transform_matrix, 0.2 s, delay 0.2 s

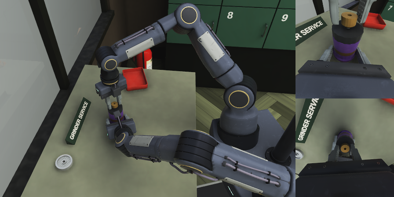R 525 -339 109, 0 0 -100, -93 -38 0, 35. L 523 -333 15, 8 -90 -42, -100 -9 0, 68. Base. Camera 540 377 845, -15 -69 -71, -97 22 -1
right matrix: 0.379 -0.925 -0.002 0.525 -0.925 -0.379 -0.001 -0.339 0.001 0.002 -1.000 0.109; gripper: 0.035
left matrix: 0.041 -0.996 0.084 0.523 -0.416 -0.094 -0.905 -0.333 0.909 0.002 -0.418 0.015; gripper: 0.068
base: 0.000 0.000 0.000

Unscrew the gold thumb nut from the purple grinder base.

right matrix: -0.506 -0.862 -0.001 0.525 -0.862 0.506 -0.004 -0.339 0.004 -0.001 -1.000 0.109
left matrix: 0.040 -0.996 0.083 0.523 -0.421 -0.092 -0.902 -0.333 0.906 0.001 -0.423 0.012; gripper: 0.059
base: 0.000 0.000 0.001
